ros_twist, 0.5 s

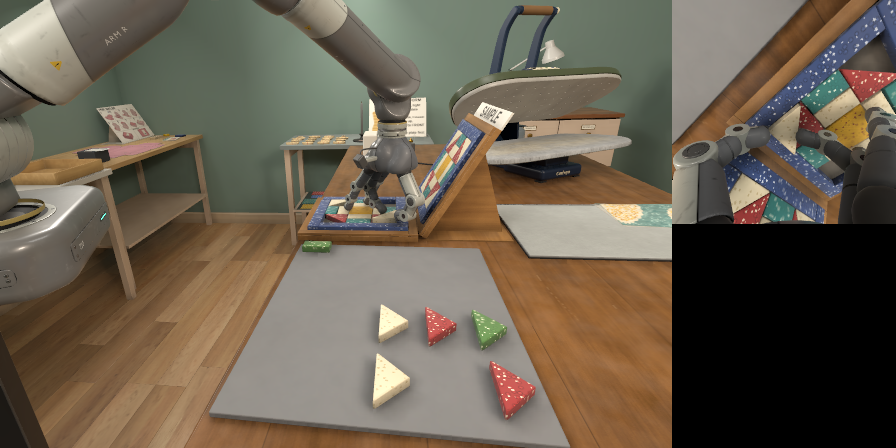R 711 137 41, 0 2 -100, -34 94 2, 31, tips 0 -29 158, 30 110 168, 0 25 160, -30 110 168. Base. Camera 365 -609 340, 26 89 -36, 95 -30 -4

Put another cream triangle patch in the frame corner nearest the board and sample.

twist: {linear: {x: 0.001, y: 0.000, z: -0.014}, angular: {x: 0.00, y: 0.00, z: 0.00}}
gripper: {position: 0.027}
thumb: {thumb_x: 0.000, thumb_y: 0.000, thumb_z: 0.000}
index: {index_x: 0.000, index_y: 0.010, index_z: -0.007}
middle: {middle_x: 0.000, middle_y: 0.000, middle_z: 0.000}
ring: {ring_x: 0.000, ring_y: 0.010, ring_z: -0.008}
cmd_vel: {linear: {x: 0.000, y: 0.000}, angular: {z: 0.000}}
